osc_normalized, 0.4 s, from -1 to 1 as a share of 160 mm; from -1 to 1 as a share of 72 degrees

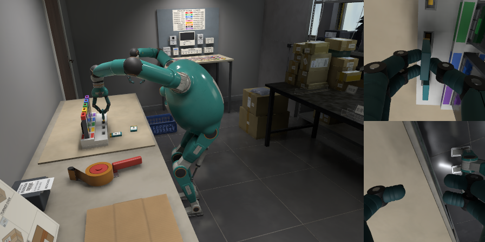R 362 -295 140, 1 1 -100, -99 12 -1, 44, tips 0 -32 130, 12 30 131, -12 30 131. L 527 238 117, 0 0 -100, 98 19 0, 6, tips 0 13 145, 12 -10 146, -12 -10 146. Base. Camera 160 1725 637, -6 -92 -38, -100 8 -3

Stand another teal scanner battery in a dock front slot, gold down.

[0.000, 0.000, 0.000, 0.000, 0.000, 0.000, 0.29, 0.000, 0.000, 0.000, 0.000, 0.000, 0.000, 0.000, 0.000, 0.000, 0.025, 0.034, -0.036, 0.000, 0.007, 0.013, 1.00, 0.000, 0.000, 0.000, 0.000, 0.000, 0.000, 0.000, 0.000, 0.000, 0.000, 0.000, 0.000]
